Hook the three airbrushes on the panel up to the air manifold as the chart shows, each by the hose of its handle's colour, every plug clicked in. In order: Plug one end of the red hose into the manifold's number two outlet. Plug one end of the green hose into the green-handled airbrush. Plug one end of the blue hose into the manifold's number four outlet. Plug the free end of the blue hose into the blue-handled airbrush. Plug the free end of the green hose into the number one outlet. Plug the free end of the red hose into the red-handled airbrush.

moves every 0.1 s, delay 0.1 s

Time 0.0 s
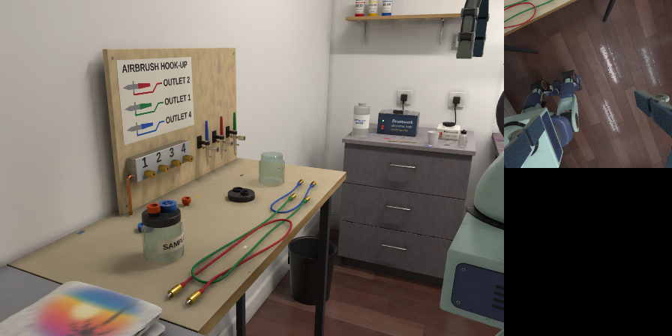C517 R604512454500600500558500582138e612438366

hold
B501499500
B502496500
B504492500
B506488500
B508485500
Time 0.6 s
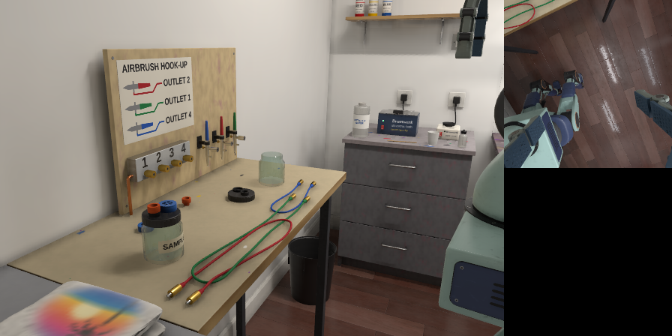C517 R604512455500600500558500582138e612438368

B510481500
B512478500
B513475500
B514472500
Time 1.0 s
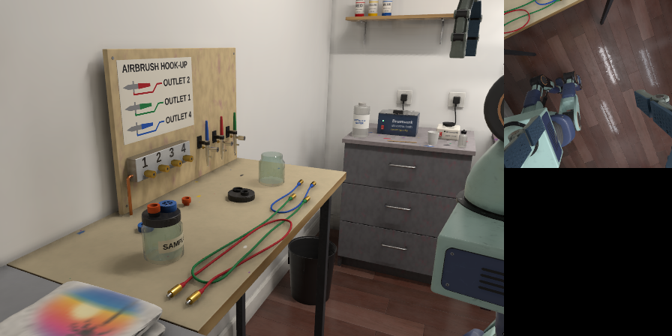C517 R605512464500600500558500582138e613438376

B516470500
B517468500
B518465500
B519463500
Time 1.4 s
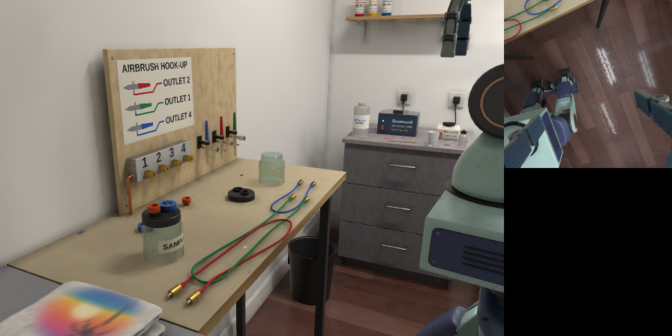C517 R607512478500600500558500582138e615438391

B520463499
B520462499
B520462500
B520461500
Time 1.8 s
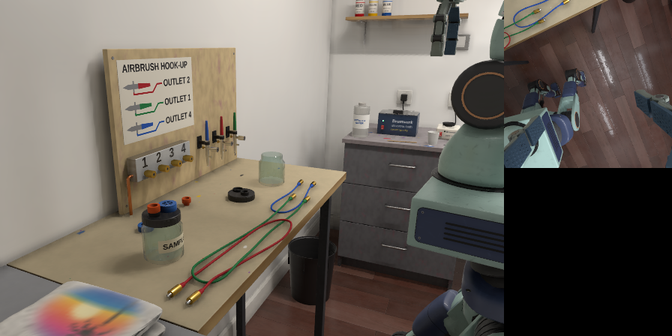C517 R610512497500600500558500582138e617438409

B520461500
B520462500
B520464500
B519466500
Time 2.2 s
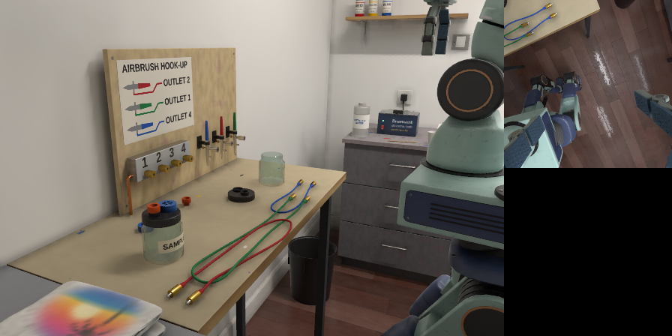C517 R612512516500600500558500582138e620438428

B517467500
B516468500
B515470500
B514474500
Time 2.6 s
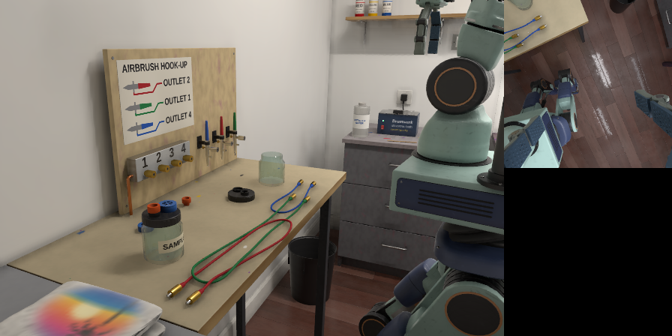C517 R614512532500600500558500582138e622438444

B512477500
B510481500
B509483500
B507487500
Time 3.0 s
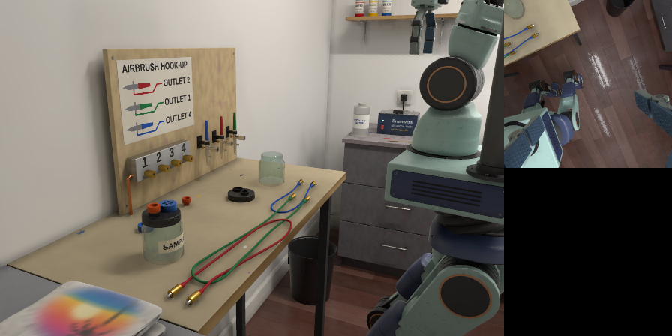C517 R616512544500600500558500582138e623438456

B505491500
B503495500
hold
hold
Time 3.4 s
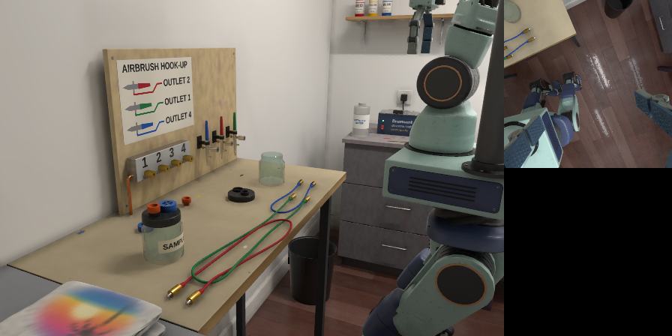C517 R616512548500600500558500582138e624438461

hold
hold
hold
R491504496500498500500
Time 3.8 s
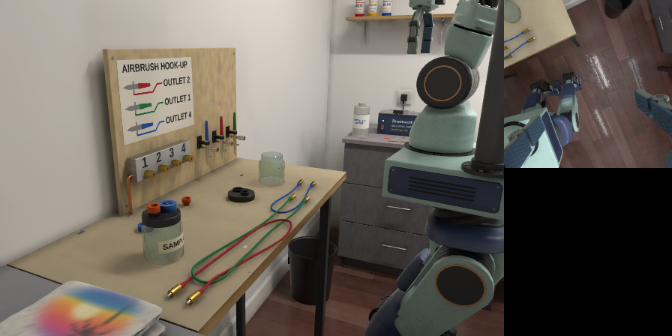C517 R616512548500600500558500582138e624438461

R480509492500497500495
R468513487500495500500
R460516484500494500494
R455519482500493500500
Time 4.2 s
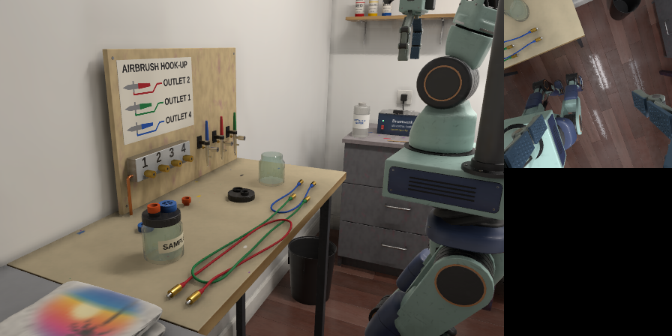C517 R606516544500600500553500585132e625438459

R455519481500492501496
R455519481500492501500
R455519481500493501497
R454519482499493501500
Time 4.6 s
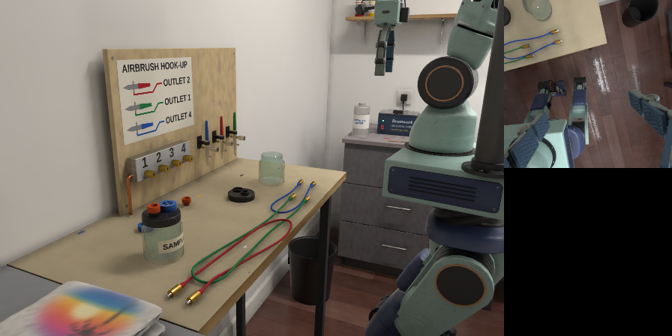C517 R587524536501600501543499590124e626438459

R454519482499492501496
R454519481500492501500
R454520481500493501497
R454519481500493501500
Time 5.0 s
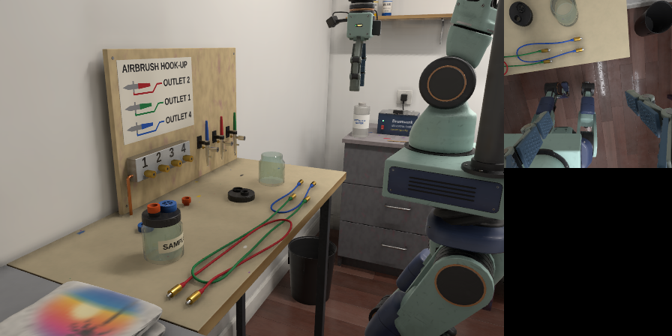C517 R567533528501600501533499594116e621437463

R454519482500492501496
R454519482499492501500
R454519482499493501496
R454519482500493502500
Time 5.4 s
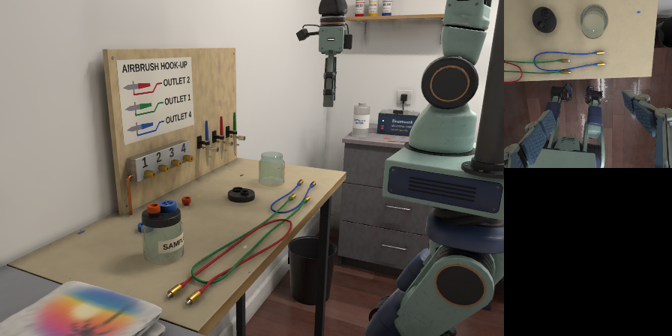C517 R547541520501600500522500597109e610435469

R453519482500492502497
R454518483500493501500
R454519483500493501496
R454519482500492501500
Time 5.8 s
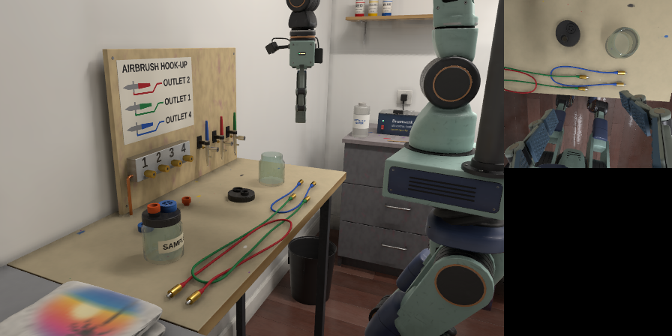C517 R527550512501600500512500599102e594435473

R454519482500492501497
R453519481500492501500
R455519480500493501495
R457518477500492502500
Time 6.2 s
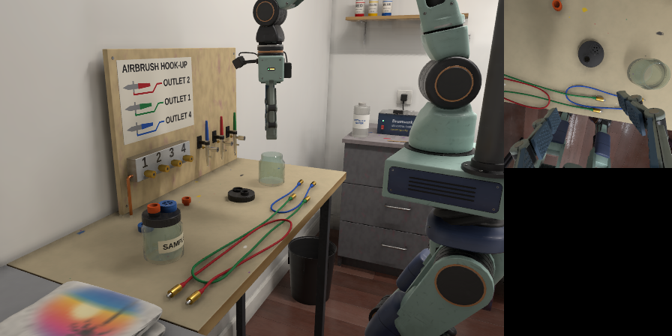C517 R507558504501600500500500600094e576439476

R460518474500490502494
R463518468500489501500e469514492
R467518463500489501493
R473516459500488501500
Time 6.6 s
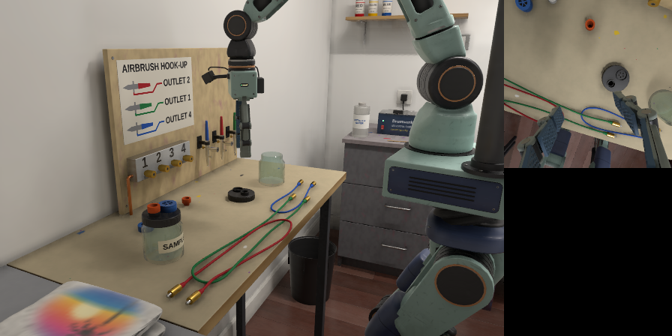C517 R490567491501600500485500599083e561445475

R478514456500487501492
R483513452499486501500
R488512449499486501492
R493510450500487501500
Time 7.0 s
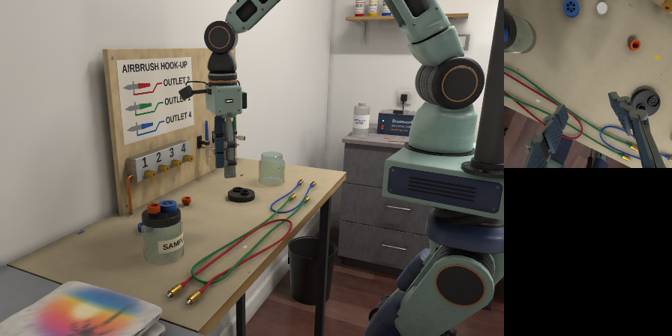C517 R481573471500600500466500594069e552450469

R494509450500487501492
R495510448500486500500
R495510448500486500492
R495510449499487500500
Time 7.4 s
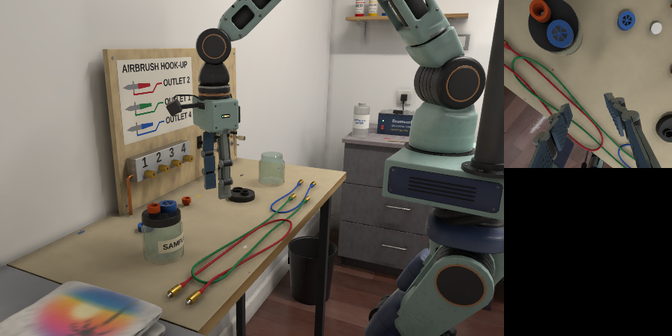C517 R479577449500600501447500585055e548453462

R495509449499487500493
R495509449500486500500
R495510447500486501492e491514475
R495510449499487501500e491516475
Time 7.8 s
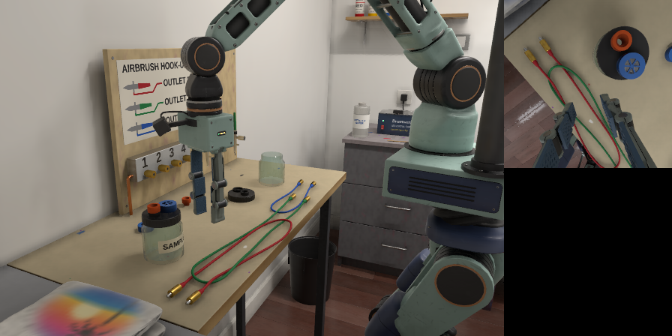C517 R476581426501600501431500573043e543459453

R495510448499487500492
R495509451500487500500
R496509454500488501497
R496507464499490501500
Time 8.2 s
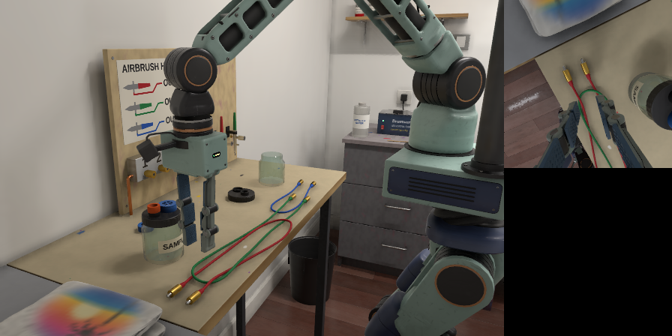C517 R474585404500600501418500558029e539467443

R497505476499493500500
R498502488
hold
hold
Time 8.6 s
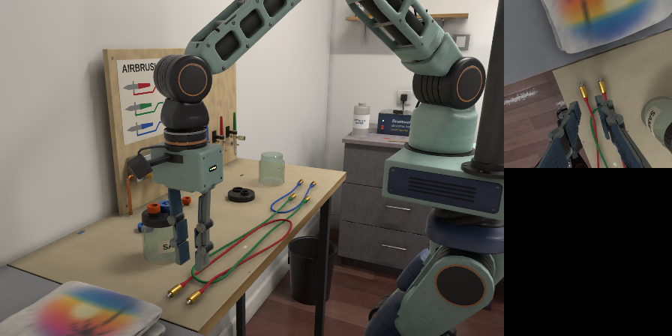C517 R473587395500600500414500551028e536472437

hold
R501508498
R502516496
R502524495500499500500
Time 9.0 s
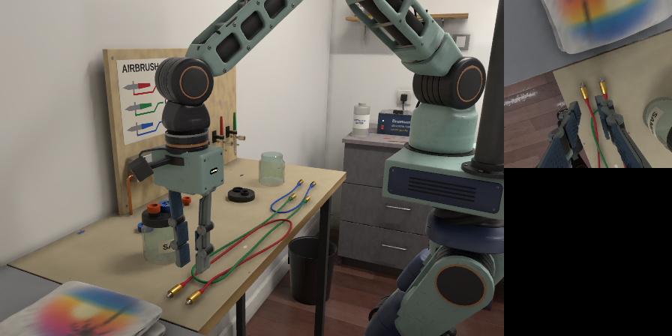C517 R474589395500600500414500551028e536473437

R502527496
R501524498
R501518499
R500512500
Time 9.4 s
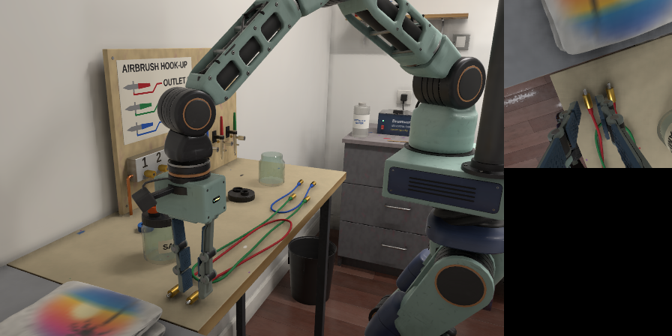C517 R474600393500600500413500550028e533478435

R500507500
hold
hold
R500500500500500500472
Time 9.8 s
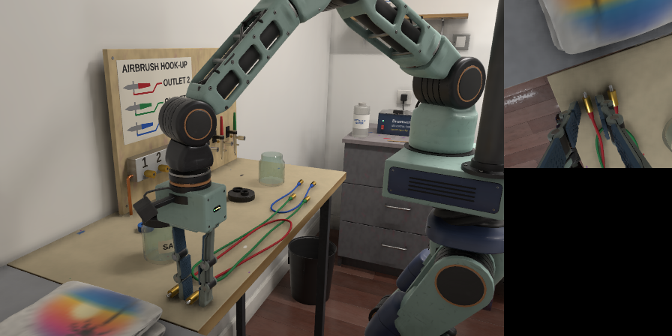C517 R474603393500600500413500550028e532480434

hold
hold
hold
hold
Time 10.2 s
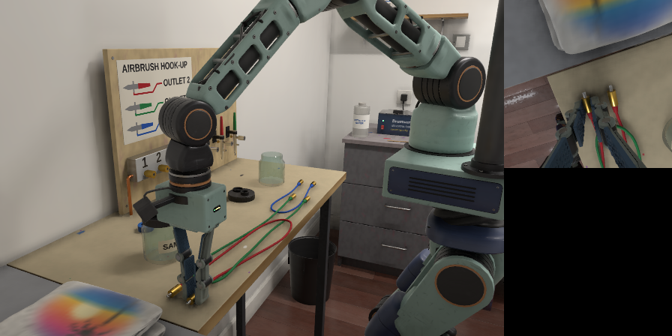C517 R474603393500600500413500550012e532480434

hold
R500499500
R500491500
R500481500
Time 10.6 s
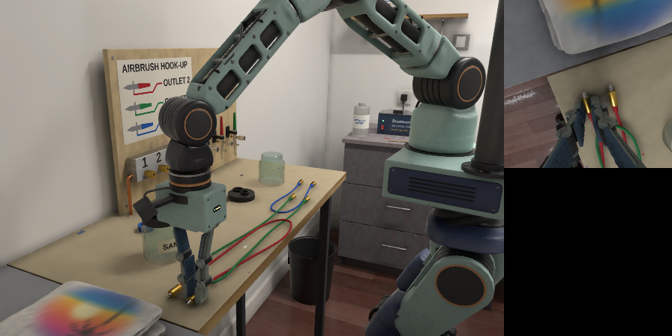C517 R474602393500600500413500550011e532480434

R500472500
R500468500
R500472500
R500480500
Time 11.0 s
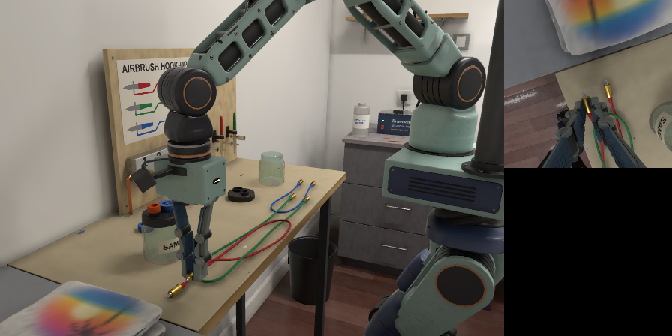C517 R474590393500600500413500550011e535474436

R500491500
hold
hold
R499490505500502500500
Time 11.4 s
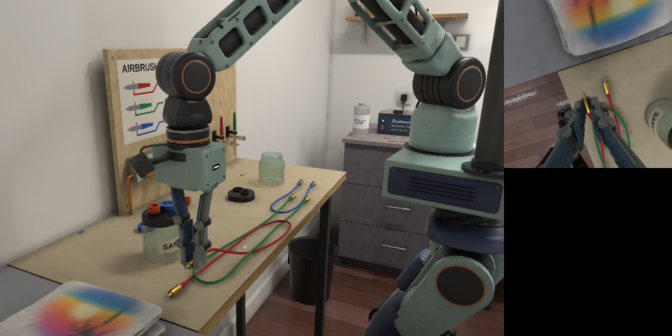C517 R474586393500600500413500550011e537472437

R499477510500504500500
R498464515500506500500
R498457518500508500500
R497452521500510500500
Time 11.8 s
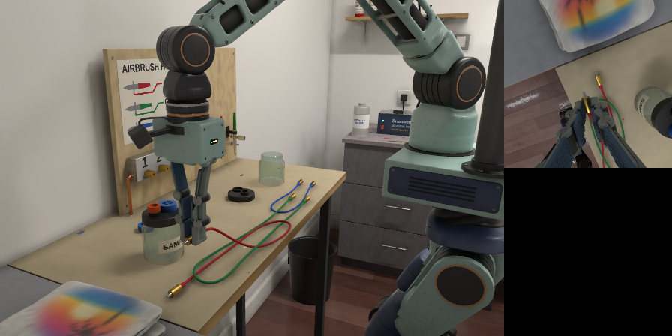C517 R474578397500600500416500554011e540467440

R497453524500511500500
R496456528501513499500
R496459534501515499500
R495466540500517499500
